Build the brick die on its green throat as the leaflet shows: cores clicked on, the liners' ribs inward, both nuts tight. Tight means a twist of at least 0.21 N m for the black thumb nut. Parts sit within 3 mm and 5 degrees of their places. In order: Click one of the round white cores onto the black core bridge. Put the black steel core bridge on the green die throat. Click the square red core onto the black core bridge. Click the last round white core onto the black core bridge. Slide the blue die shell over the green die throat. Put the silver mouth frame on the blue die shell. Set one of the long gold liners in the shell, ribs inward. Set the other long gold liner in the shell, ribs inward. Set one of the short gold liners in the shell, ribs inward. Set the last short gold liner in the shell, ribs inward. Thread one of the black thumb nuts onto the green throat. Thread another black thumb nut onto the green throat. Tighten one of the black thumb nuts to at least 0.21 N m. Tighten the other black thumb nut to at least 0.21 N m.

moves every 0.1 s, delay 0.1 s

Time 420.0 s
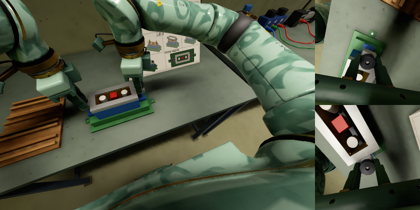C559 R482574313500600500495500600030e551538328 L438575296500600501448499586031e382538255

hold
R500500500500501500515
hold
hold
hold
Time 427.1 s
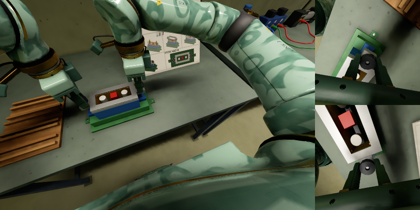C559 R482574313501600500480501598031e551537328 L438575296500600501435499576031e382536254

R500500500500512500500 L501500499499513500500
R500500500501521500500 L501500499500522500500
R500500500501516500500 L501500499500516499500
L501499499500506499500
hold
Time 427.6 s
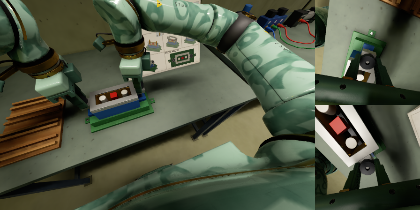C559 R482574313501600500500500600030e551538328 L438575296500600500453500588030e382538255

hold
L501500499500513500500
L501500499500523500500
L501499499500516500500
hold
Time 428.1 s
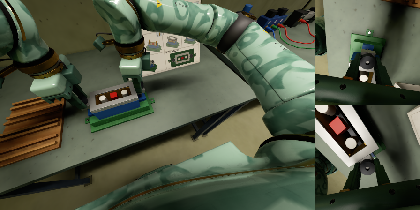C559 R482574313501600500500500600030e551538328 L438575296500600501471499596030e382540255

hold
R500500500500501500521 L501500499500502500520
hold
hold
L500499499
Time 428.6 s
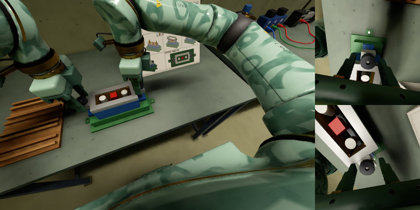C559 R482574313501600500501500600051e550538328 L438575296500600501474499597050e383541255

R501498499 L500498499
R501494499 L500494499
R501488499 L500488499
R502478500 L498479499
R506472502 L494472498
R517476506 L483475493
